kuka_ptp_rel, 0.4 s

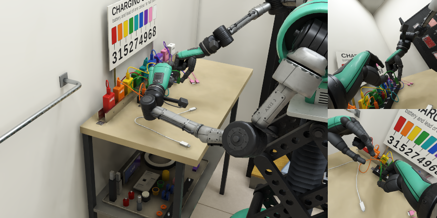R joints 76 52 -98 120 22 -50 87, 478 -66 120, 15 25 -96, 97 16 19, 0, tips 16 37 124, 17 59 125, 7 45 63, -10 43 56, -22 42 51. L joints 23 22 -25 79 134 -64 -91, 478 12 171, 7 -92 -38, -16 37 -91, 14, tips 15 -26 124, 15 -68 125, 7 -43 74, -10 -40 66, -22 -39 59. Torso joints 309. Base. Camera 23 1179 744, 33 -80 -50, -92 -40 4

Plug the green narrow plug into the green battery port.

R: PTP_REL {A1 1.25, A2 2.34, A3 2.59, A4 -0.41, A5 6.69, A6 0.81, A7 1.34}
L: PTP_REL {A1 -2.47, A2 9.84, A3 -0.99, A4 11.52, A5 -5.43, A6 13.74, A7 16.61}
L: GRIP(14.2)
